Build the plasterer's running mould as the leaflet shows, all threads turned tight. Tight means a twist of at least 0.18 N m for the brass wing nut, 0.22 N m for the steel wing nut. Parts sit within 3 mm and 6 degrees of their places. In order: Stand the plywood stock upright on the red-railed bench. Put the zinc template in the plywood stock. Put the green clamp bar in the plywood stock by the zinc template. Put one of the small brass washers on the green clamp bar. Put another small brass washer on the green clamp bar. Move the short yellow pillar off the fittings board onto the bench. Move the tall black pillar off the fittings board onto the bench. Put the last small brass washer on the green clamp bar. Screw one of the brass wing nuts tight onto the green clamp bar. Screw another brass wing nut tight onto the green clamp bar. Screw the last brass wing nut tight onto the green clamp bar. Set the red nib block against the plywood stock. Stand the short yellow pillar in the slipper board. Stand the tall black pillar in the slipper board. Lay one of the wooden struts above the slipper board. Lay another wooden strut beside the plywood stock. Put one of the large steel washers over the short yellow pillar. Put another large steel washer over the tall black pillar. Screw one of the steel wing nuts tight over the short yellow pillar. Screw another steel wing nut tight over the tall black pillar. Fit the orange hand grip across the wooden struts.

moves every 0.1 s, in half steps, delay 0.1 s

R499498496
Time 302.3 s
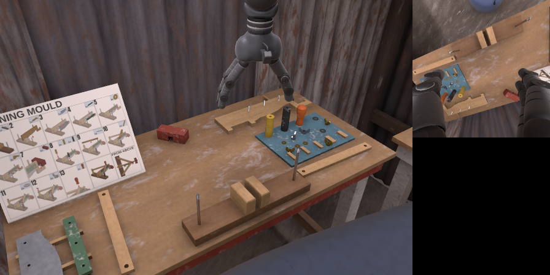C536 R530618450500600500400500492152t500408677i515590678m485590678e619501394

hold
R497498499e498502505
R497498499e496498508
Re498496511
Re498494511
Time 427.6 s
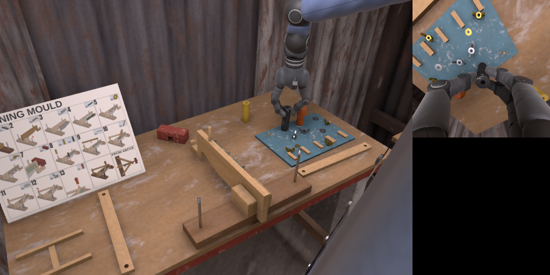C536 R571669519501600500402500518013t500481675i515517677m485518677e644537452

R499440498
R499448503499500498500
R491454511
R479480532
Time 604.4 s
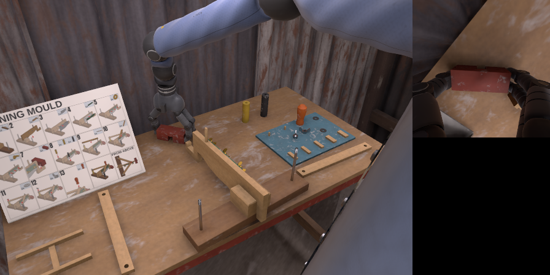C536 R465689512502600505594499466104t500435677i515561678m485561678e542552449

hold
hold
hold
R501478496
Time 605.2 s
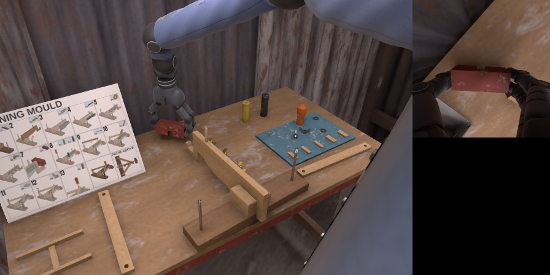C536 R466680511502600505597500474104t500435677i515561678m485561678e548543452

R531462460500452500500e555476519
R535476454499448498500
R533482455499448498500
R534490452498448501500
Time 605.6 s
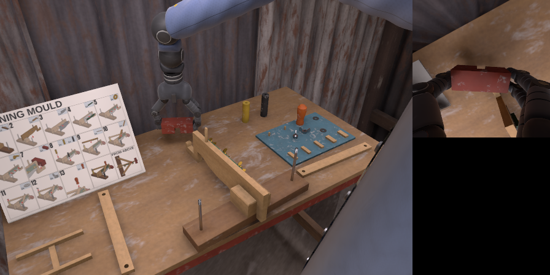C536 R474674501500600506599499517104t500435677i515561678m485561678e560535455

R535490454498448501500e555496513
R535492454500452500500e550500510
R535500454500456500500e541494507
R527504463500468500500e525494504
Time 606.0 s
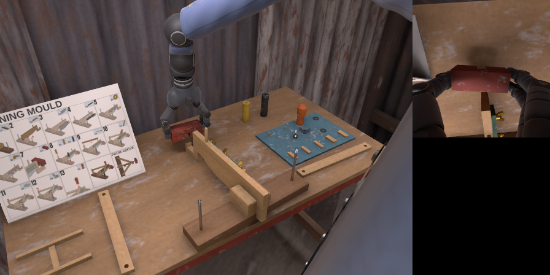C536 R480674493498600506588500547104t500435677i515561678m485561678e572532458

R518512473499480498500e511506502
R509510484
R502502493
hold
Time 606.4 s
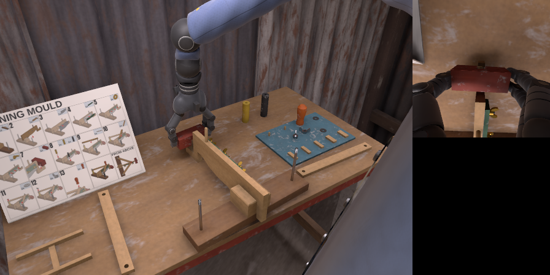C536 R483676489498600505584499555104t500435677i515561678m485561678e574532458

hold
R509496489498500501500
R513496483
R511496488
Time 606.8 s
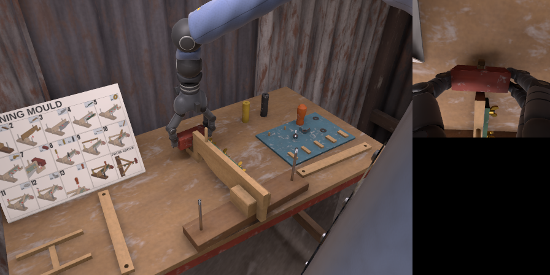C536 R484676488497600504584500554104t500435677i515561678m485561678e576531458

R502496495
R499504496499500498500
R499512496
R499516496
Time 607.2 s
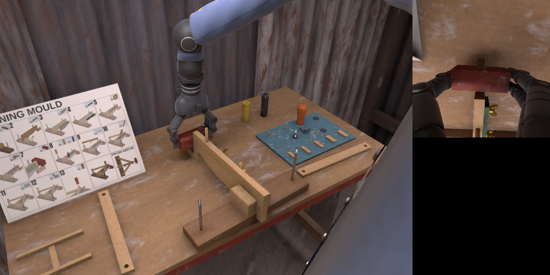C536 R484678487498600504584499554104t500435677i515561678m485561678e575532458

R501518497
R501518497
R499518498
R499518496
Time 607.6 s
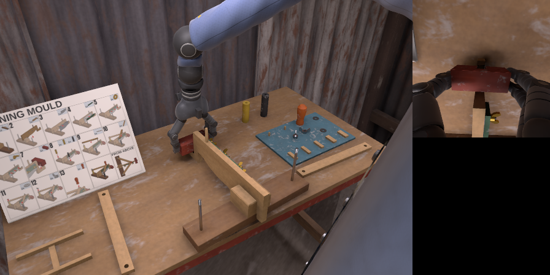C536 R484682488498600504584499554104t500435677i515561678m485561678e574535458

R499518496
R499516496
R499516498
R499516498
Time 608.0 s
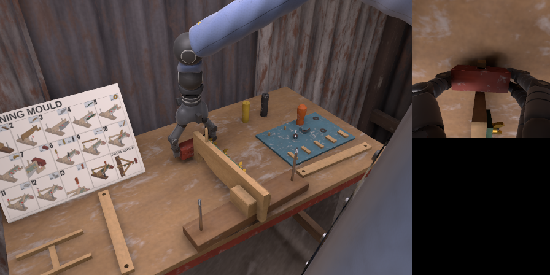C536 R484687487498600504584499555104t500435677i515561678m485561678e573539458

R499516496
R499508496
hold
R501496497
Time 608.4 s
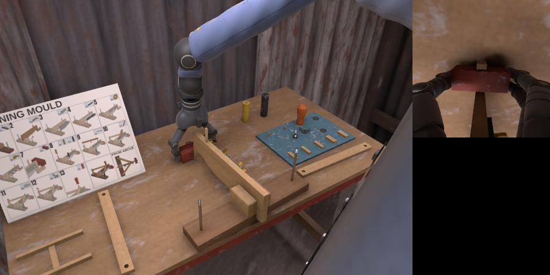C536 R484689487498600504584499555104t500435677i515561678m485561678e572540458

hold
Rt500523500i500481500m500482500
Rt500508500i500494500m500494500
Rt500499500i500501500m500501500
Rt500498500i500502500m500502500
Rt500497500i500503500m500503500
Rt500496500i500504500m500504500
Rt500493500i500508500m500508500
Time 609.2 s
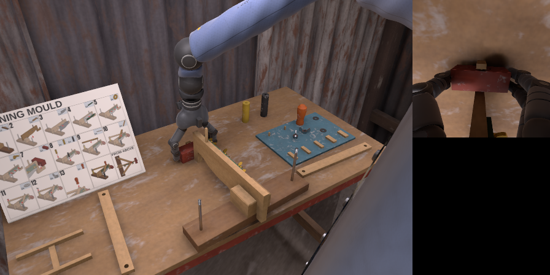C536 R484689487498600504584499555110t500432676i515564678m485564678e573540458

Rt500495500m500506500
Rt500498500i500504500m500504500
hold
hold
hold
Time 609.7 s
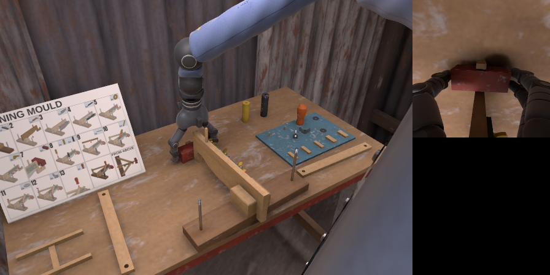C536 R484689487498600504584499554122t500427676i515571678m485571678e573540458

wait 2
R499478498
R499456498t500507500i500496500m500496500
R499438498500502500500t500515500i500488500m500489500
R503434497500510500500t500513500i500488500m500489500
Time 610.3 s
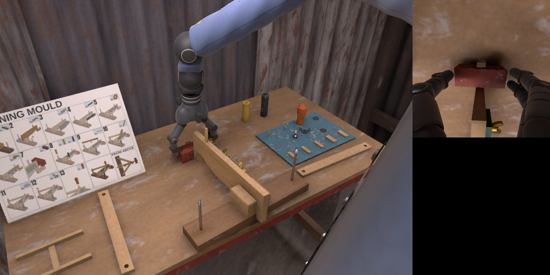C536 R484682487498600504584499554110t500434677i515567678m485567678e575536458

R506430504498532501500i500488500m500489500
R512436511496556501500i500488500m500488500
R519444519497570503500t500503500i500488500m500488500e528492503
R528454526499576503500t500505500i500488500m500488500e533500503
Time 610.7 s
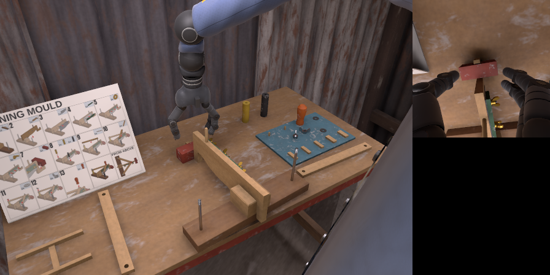C536 R488667491498600504599502513085t500442676i515549678m485550678e582531459

R531464529498576501500t500508500i500488500m500488500e527512504
R532472531496576501500t500509500i500488500m500488500e527518504
R531478529496576501500t500512500i500488500m500488500e528518503
R532482531498576501500t500512500i500489500m500488500e524518502
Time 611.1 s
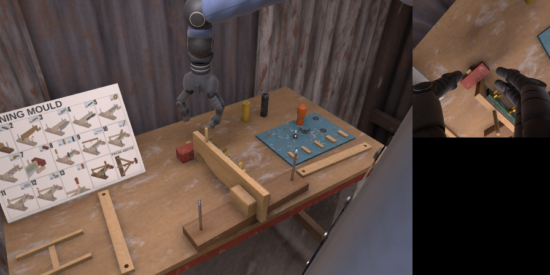C536 R495662498498600503590503457059t500454677i515535678m485536678e590533460

R532484531498576501500t500512500i500495500m500494500
R529486530499576503500t500512500i500496500m500495500
R533490529498578501500t500502499i500497499m500497499
R531490528498576501500t500509498i500490498m500490498
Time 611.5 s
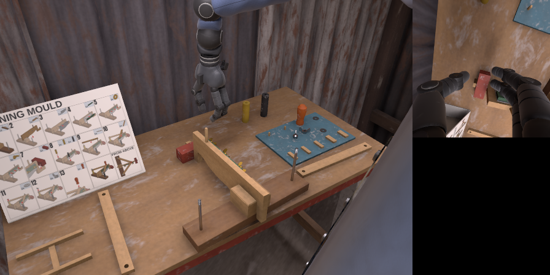C536 R502660505499600502552503415042t500465676i515529678m485529678e596537460

R531490528500576500500t500502500i500499500m500498500
R531492529500576500500t500511498i500494499m500493499e511516501
R529492528498576501500t500501501i500504501m500504501e507506502
R529492528499576503500
